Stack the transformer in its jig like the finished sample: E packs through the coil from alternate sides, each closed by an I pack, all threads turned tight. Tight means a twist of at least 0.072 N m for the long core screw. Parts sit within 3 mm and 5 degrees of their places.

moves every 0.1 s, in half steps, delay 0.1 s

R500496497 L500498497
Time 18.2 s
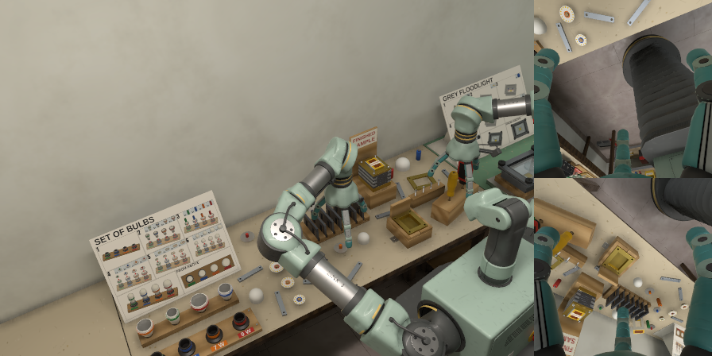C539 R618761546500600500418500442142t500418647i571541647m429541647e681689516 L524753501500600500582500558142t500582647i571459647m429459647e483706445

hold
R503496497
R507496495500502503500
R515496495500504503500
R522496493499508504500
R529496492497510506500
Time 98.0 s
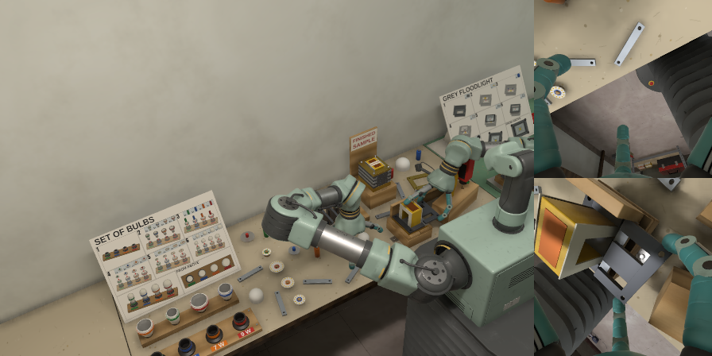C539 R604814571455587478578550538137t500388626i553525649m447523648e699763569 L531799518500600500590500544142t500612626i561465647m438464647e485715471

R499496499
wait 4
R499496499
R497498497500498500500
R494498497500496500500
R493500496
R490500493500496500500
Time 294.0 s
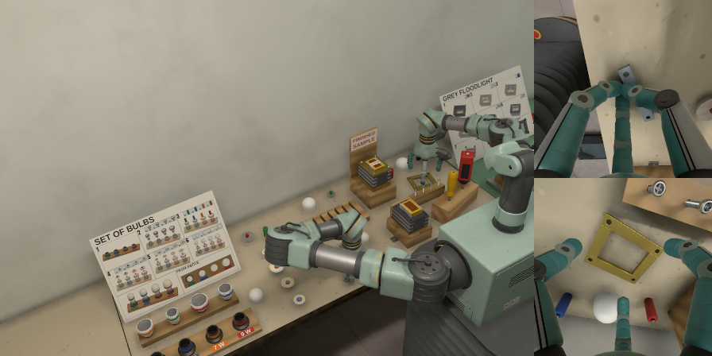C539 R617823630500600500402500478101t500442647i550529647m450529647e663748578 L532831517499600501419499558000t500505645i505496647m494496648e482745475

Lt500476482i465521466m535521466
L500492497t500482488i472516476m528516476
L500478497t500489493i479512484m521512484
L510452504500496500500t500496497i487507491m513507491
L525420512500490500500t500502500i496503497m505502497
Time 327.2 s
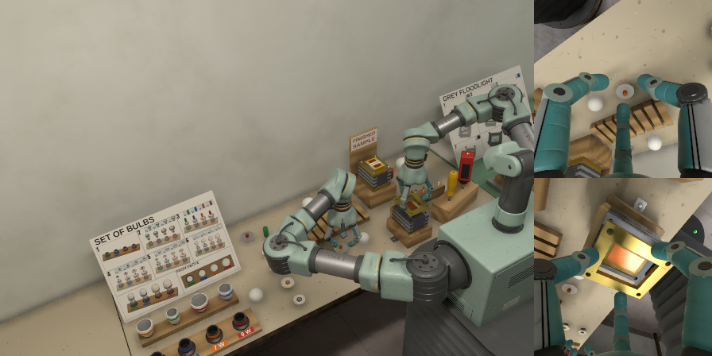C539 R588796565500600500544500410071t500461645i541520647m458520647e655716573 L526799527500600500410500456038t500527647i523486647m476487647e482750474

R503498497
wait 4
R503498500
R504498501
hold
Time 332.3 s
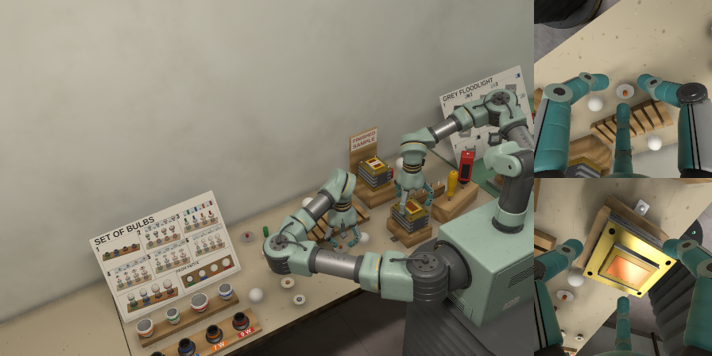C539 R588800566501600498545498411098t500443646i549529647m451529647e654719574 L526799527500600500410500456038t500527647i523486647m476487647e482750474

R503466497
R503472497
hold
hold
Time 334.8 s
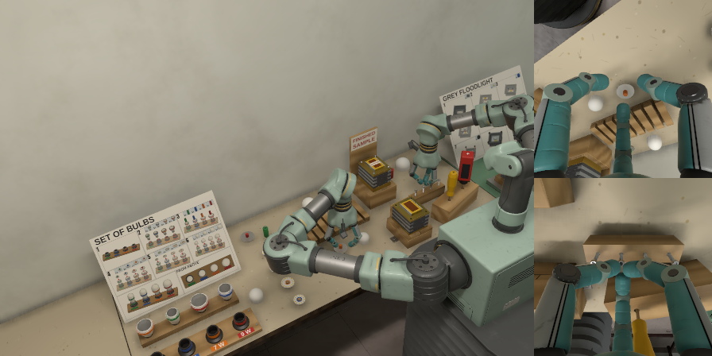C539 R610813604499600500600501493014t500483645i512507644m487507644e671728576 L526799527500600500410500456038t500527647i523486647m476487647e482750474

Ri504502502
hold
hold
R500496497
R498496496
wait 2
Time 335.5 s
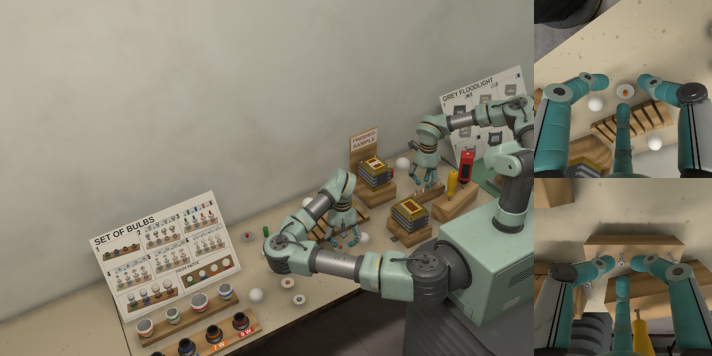C539 R610813604499600500600501493022t500481646i516509646m484509646e671728576 L526799527500600500410500456038t500527647i523487647m476487647e482750474

hold
hold
R500510497
R498524496
R500536494
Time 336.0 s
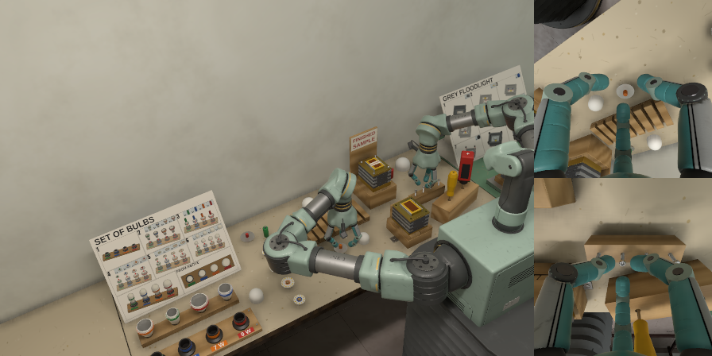C539 R610814604499600500600501493022t500481646i516509646m484509646e670729577 L526799527500600500410500456038t500527647i523486647m476487647e482750474

R501538496
R501528496
R501516499
hold
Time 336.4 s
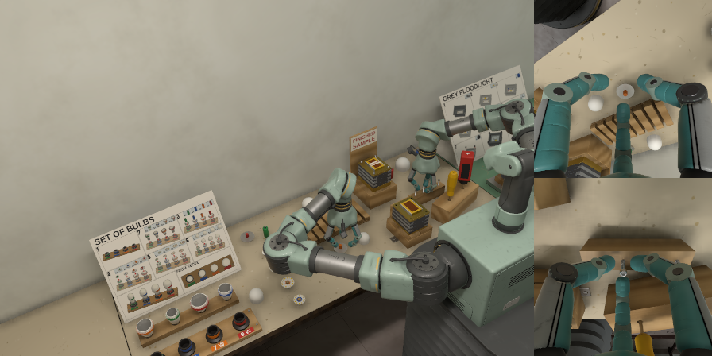C539 R610819604499600500600501493022t500481646i516509646m484509646e670732577 L526799527500600500410500456038t500527647i523486647m476487647e482750474

hold
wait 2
Rt500505500i496498500m504498500
hold
Rt500505500i496498500m504498500
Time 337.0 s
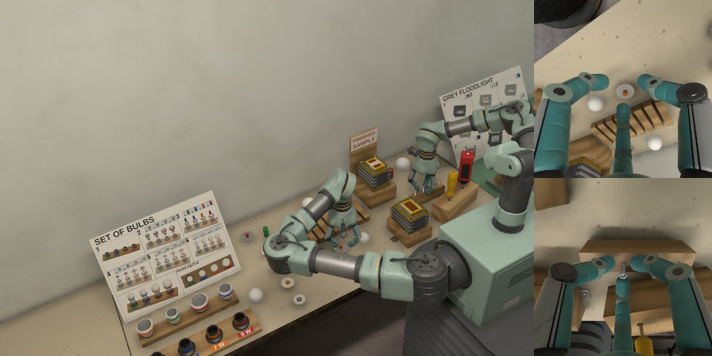C539 R610819604499600500600501493018t500483646i515508646m485508647e670732577 L526799527500600500410500456038t500527647i523486647m476487647e482750474

Rt500505500i496498500m504498500
Rt500505500i496498500m504498500
Rt500505500i496498500m504498500
Rt500505500i496497500m504498500
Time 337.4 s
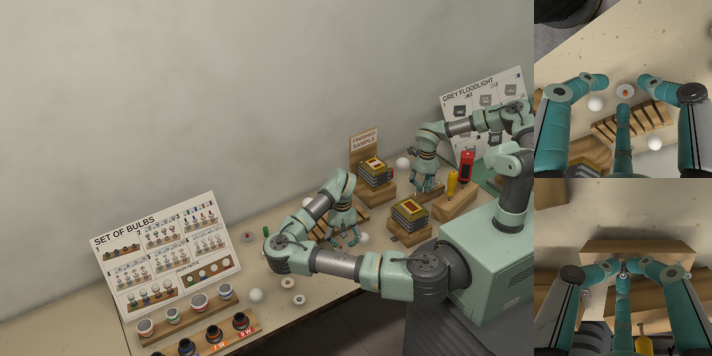C539 R610819604499600500600501493007t500490646i510506647m490506647e670732577 L526799527500600500410500456038t500527647i523486647m476487647e482750474

Rt500505500i496497500m504497500
Rt500504500i495497500m505497500
Rt500502499i496498498m504498498
Rt500505496i492496494m508496494
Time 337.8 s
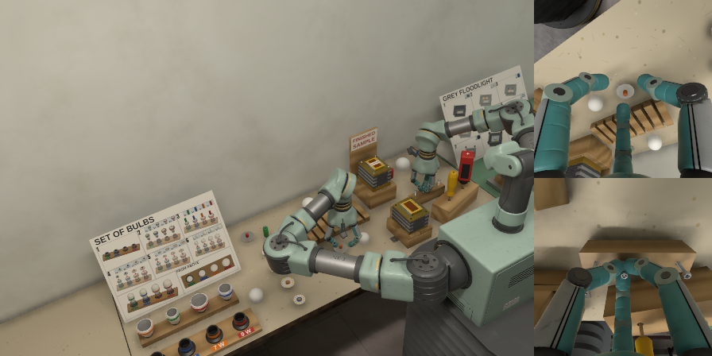C539 R610819604499600500600501493001t500493647i508504648m492504648e670732577 L526799527500600500410500456038t500527647i523487647m476487647e482750474

Rt500506495i491495493m509495493
Rt500506496
Ri492496495m508496495
Rt500505498
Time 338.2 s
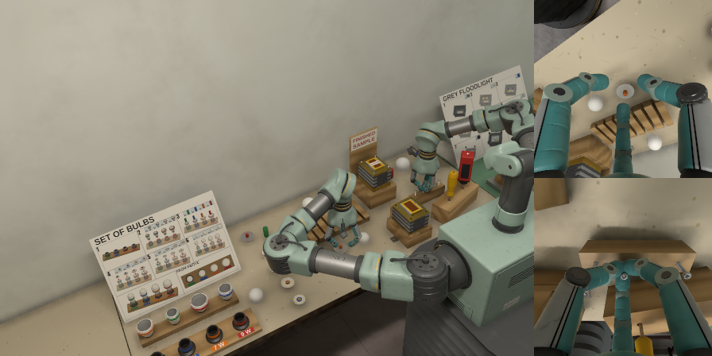C539 R610819604499600500600501493000t500493646i507504646m493504646e670732577 L526799527500600500410500456038t500527647i523486647m476487647e482750474

hold
hold
R500486497
R500470497
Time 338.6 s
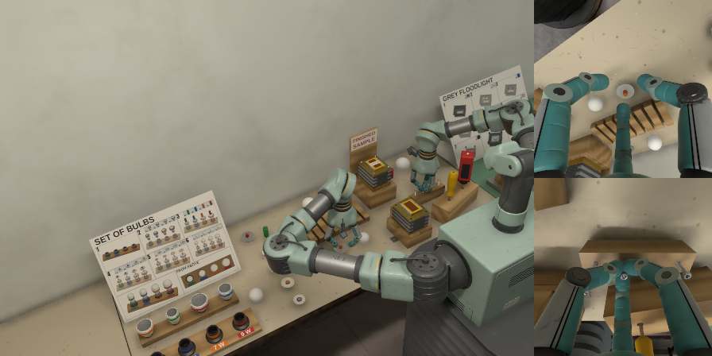C539 R610819604499600500600501493000t500493646i507504646m493504646e670732577 L526799527500600500410500456038t500527647i523486647m476487647e482750474

R500440497
R500412494
R491388486501502499500
R477374471501506499500
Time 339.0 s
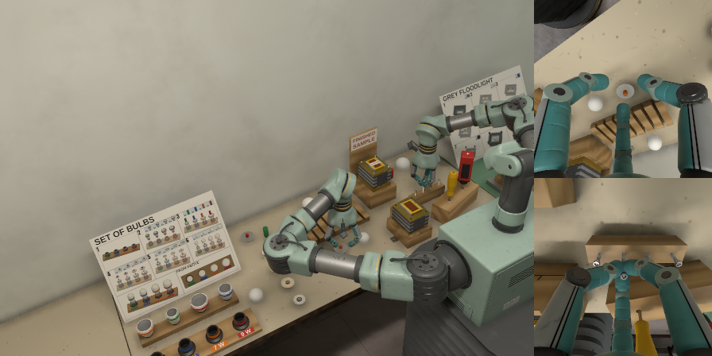C539 R609809603499600500600501493000t500493646i507504646m493504646e671726576 L526799527500600500410500456038t500527647i523487647m476487647e482750474

R449368443499512499500
R424366414499518499500e448414477
R400372390499522499500
R390384378500526500500
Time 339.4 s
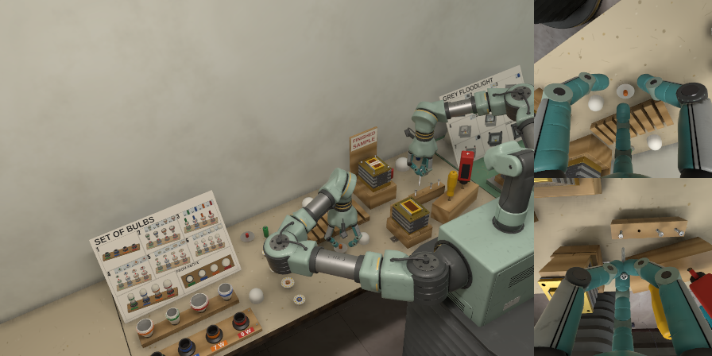C539 R600789594500600500599500486000t500493646i507504646m493504646e666713573 L527799527500600500410500456038t500527647i523486647m476487647e482750474

R387414372500526500500
R390448375500526500500
R409494392500522500500
R430530417500518500500
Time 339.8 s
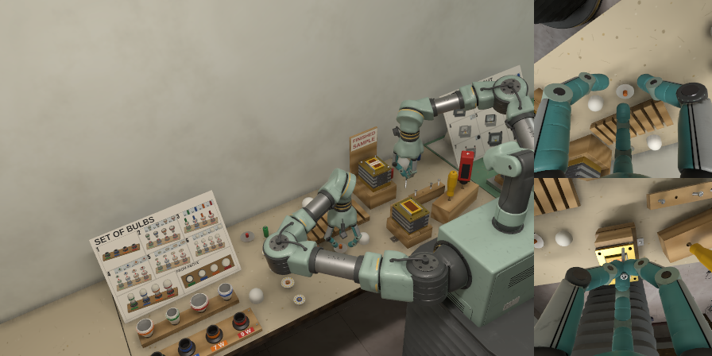C539 R583779575500600500596500473000t500493646i507504646m493504646e652706569 L526799527500600500410500456038t500527647i523486647m476487647e482750474

R457548447i493496496m508497496
R477546471
R492530488
R500516494
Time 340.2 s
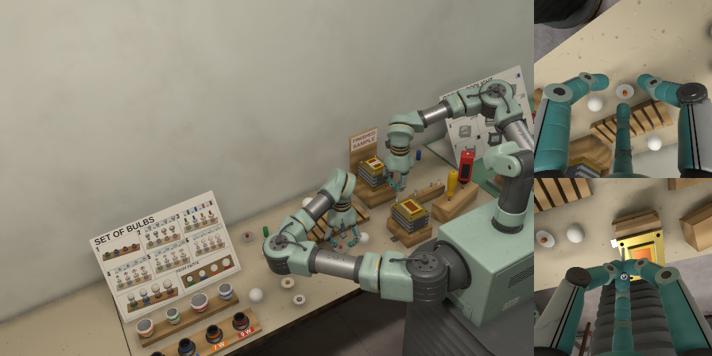C539 R577786569500600500595500468000t500493646i507504646m493504646e646709570 L526799527500600500410500456038t500527647i523487647m476487647e482750474

hold
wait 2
R503498500
hold
hold
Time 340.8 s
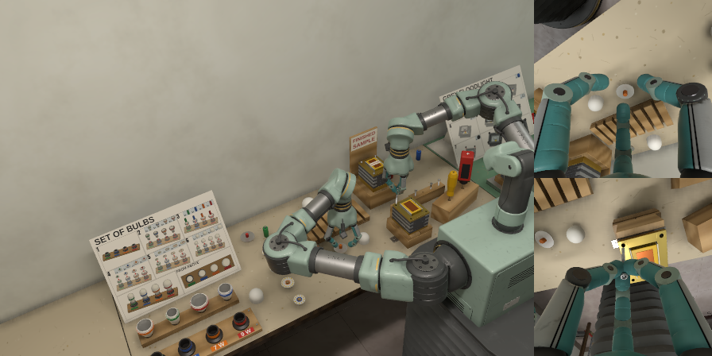C539 R577787569500600500595500468000t500494646i507504646m493504646e645710570 L526799527500600500410500456038t500527647i523487647m476487647e482750474

R504498501
hold
hold
hold
R504498498
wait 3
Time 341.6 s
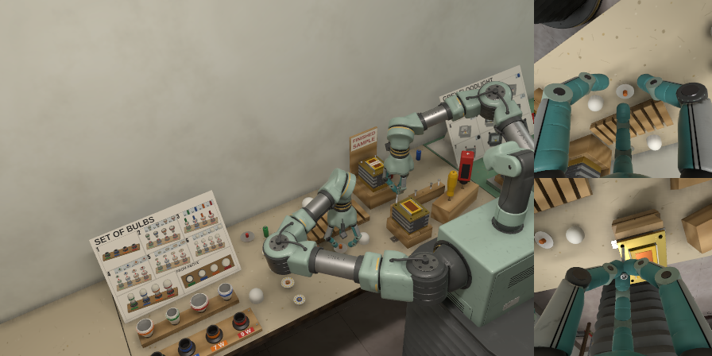C539 R577787569500600500595500468000t500494646i507504646m493504646e646710570 L526799527500600500410500456038t500527647i523486647m476487647e482750474

hold
R501500499
R500502500i492497496m509498496
R500506500
R503510500
R503512500
R504514498
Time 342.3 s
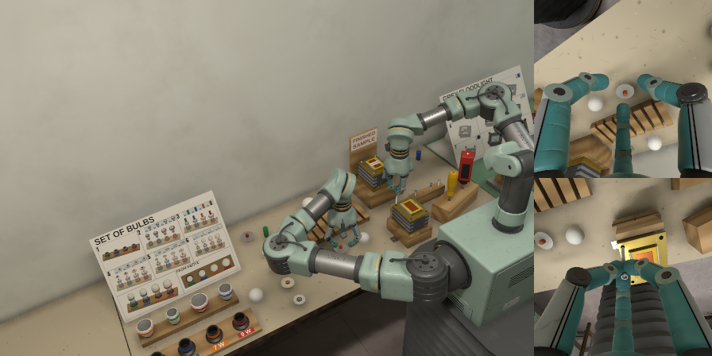C539 R577789569500600500595500468000t500494646i507504646m493505646e645711570 L526799527500600500410500456038t500527647i523486647m476487647e482750474

R503514497
R503514497
R501514499
R503514500
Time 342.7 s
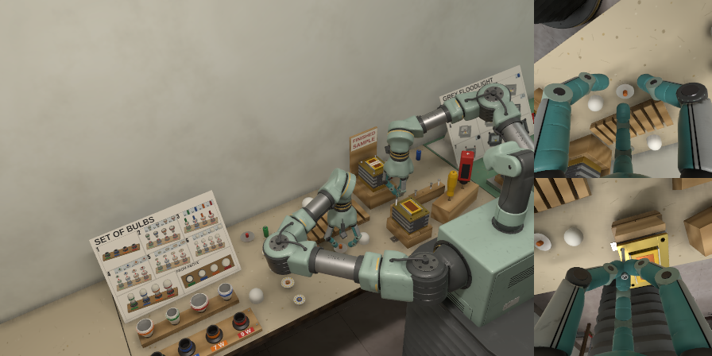C539 R577791569500600500595500468000t500494646i507504646m493505646e645713571 L526799527500600500410500456038t500527647i523486647m476487647e482750474

R503514500
R503514500
R503514500
R501514499
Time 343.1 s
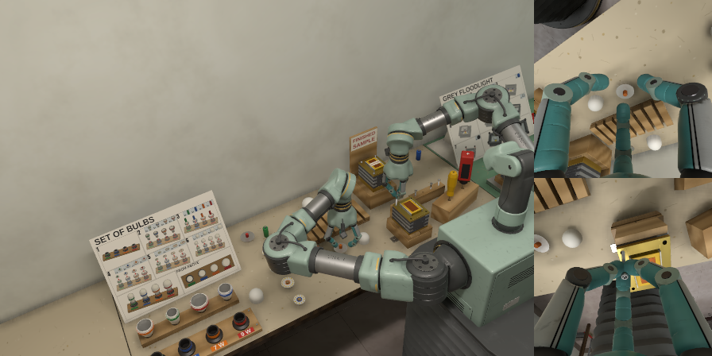C539 R577793569500600500595500468000t500494646i507504646m493505646e645714571 L526799527500600500410500456038t500527647i523486647m476487647e482750474

R501514499m509496495
R503514497
R504514498
R504514498
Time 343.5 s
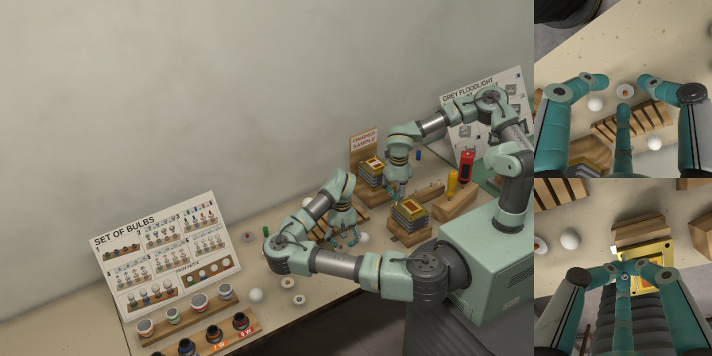C539 R577796569500600500595500468000t500494646i507504646m493505646e644716572 L526799527500600500410500456038t500527647i523486647m476487647e482750474

R503514500
R501514499
R501514499
R501514499
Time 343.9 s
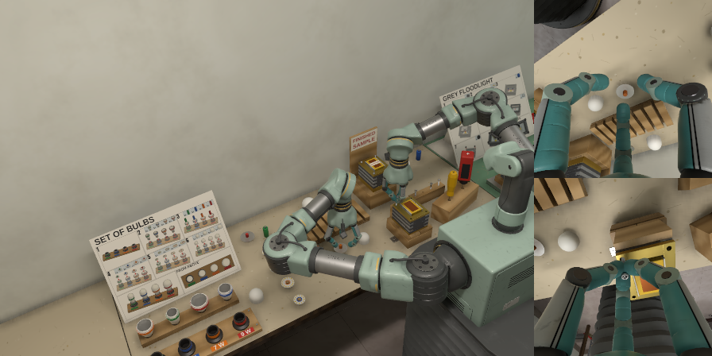C539 R577798569500600500595500468000t500494646i507504646m493505646e644717572 L526799527500600500410500456038t500527647i523486647m476487647e482750474

R503514500
R503514500
R503514500
R501512499
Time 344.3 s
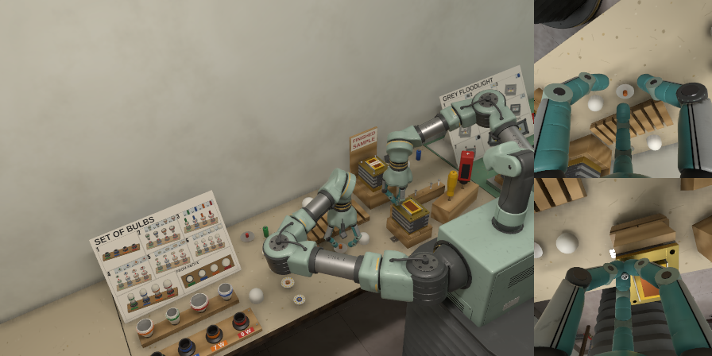C539 R577801570500600500595500468000t500494646i507504646m493504646e644719573 L526799527500600500410500456038t500527647i523486647m476487647e482750474

hold
R504498498
R504496498
hold
hold
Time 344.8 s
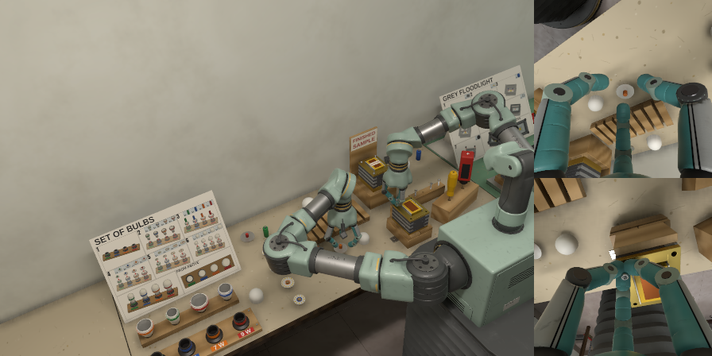C539 R577801570500600500595500468000t500494646i507504646m493504646e644719573 L526799527500600500410500456038t500527647i523486647m476487647e482750474

hold
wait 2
R501496499500502500500
R501494499
R500494497
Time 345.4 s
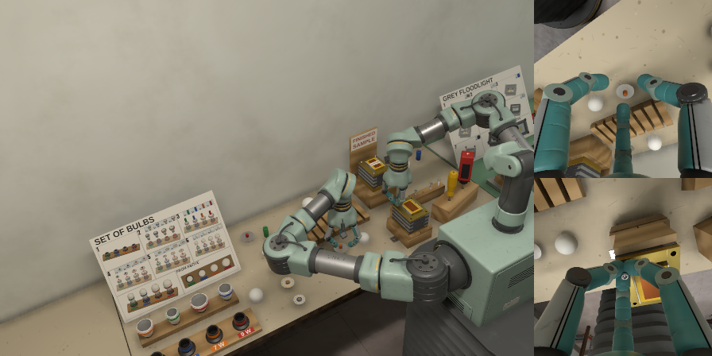C539 R577801570500600500595500467000t500494646i507504646m493504646e644719573 L526799527500600500410500456038t500527647i523486647m476487647e482750474

R498494496
hold
R503496494
R506498497
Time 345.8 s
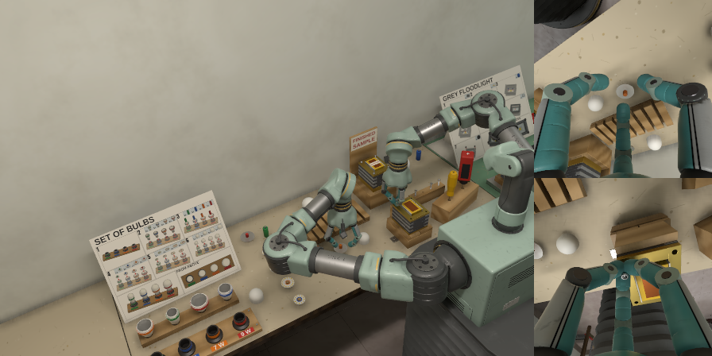C539 R577801569500600500594500467000t500494646i507504646m493504646e643719572 L526799527500600500410500456038t500527647i523486647m476487647e482750474

R508498500
hold
R504498504
R500498503
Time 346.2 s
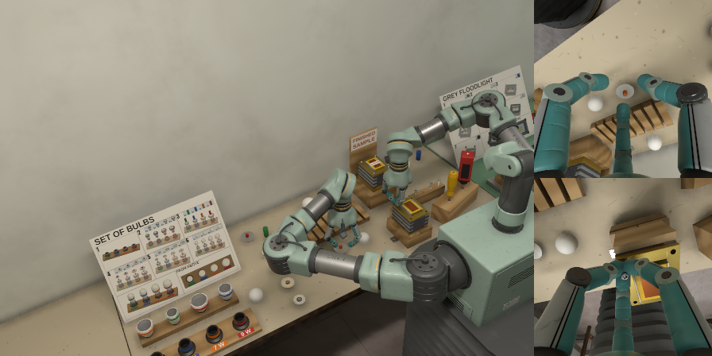C539 R577801569500600500594500467000t500494646i507504646m493504646e644719572 L526799527500600500410500456038t500527647i523486647m476487647e482750474

hold
R499498499
R501498496
R503500497
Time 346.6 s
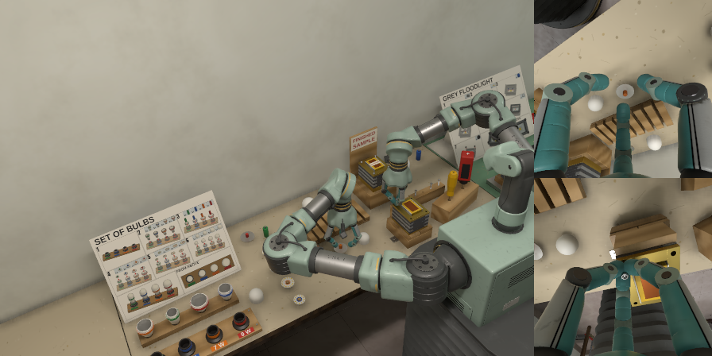C539 R577801570500600500594500467000t500494646i507504646m493504646e644719572 L526799527500600500410500456038t500527647i523486647m476487647e482750474

R504502496
R504504498
R503506497
hold
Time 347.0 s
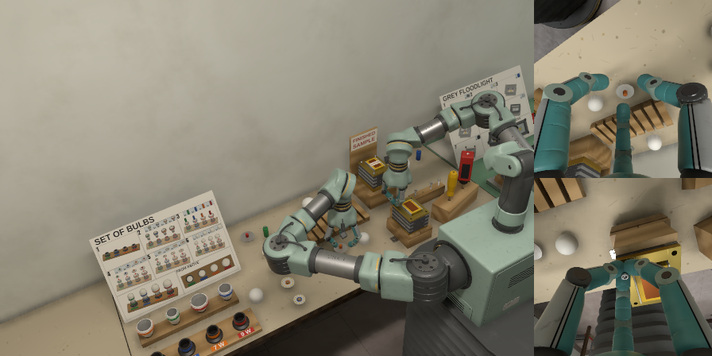C539 R577801569500600500594500467000t500494646i507504646m493504646e644719573 L526799527500600500410500456038t500527647i523486647m476487647e482750474

hold
R503498500
hold
hold
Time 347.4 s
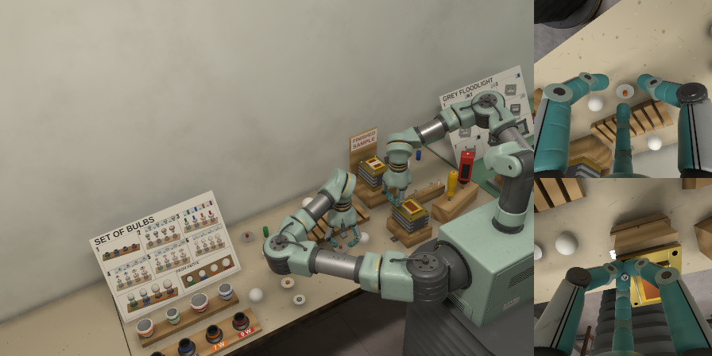C539 R577801569500600500594500467000t500494646i507504646m493504646e644719573 L526799527500600500410500456038t500527647i523486647m476487647e482750474

hold
hold
R503498497
Rt500507496i488494493m512495493
R504500498t500510494i484492490m516493490
